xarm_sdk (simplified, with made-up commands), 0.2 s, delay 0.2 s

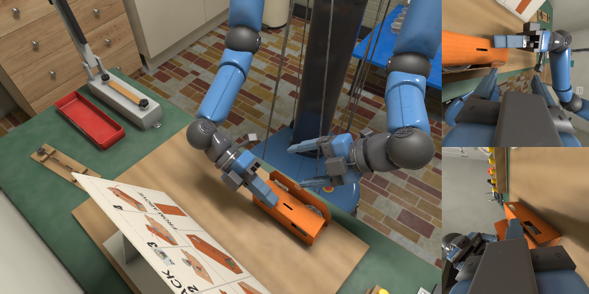R 583 4 901, 26 87 -41, 9 -45 -89, 0. L 508 45 960, 6 -82 -58, -44 -54 72, 75. Camera 955 87 1573, -55 -30 -78, -40 92 -7
right.set_servo_cartesian([583.3, 4.0, 901.4, -115.0, -11.0, -11.5])
right.set_gripper_position(0)
left.set_servo_cartesian([508.4, 45.3, 959.8, 128.7, -22.8, -13.3])
left.set_gripper_position(674)

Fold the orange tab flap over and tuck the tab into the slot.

right.set_servo_cartesian([584.1, 3.8, 898.2, -115.4, -10.9, -11.3])
right.set_gripper_position(4)
left.set_servo_cartesian([537.5, 36.0, 953.6, 126.1, -12.2, -5.0])
left.set_gripper_position(675)
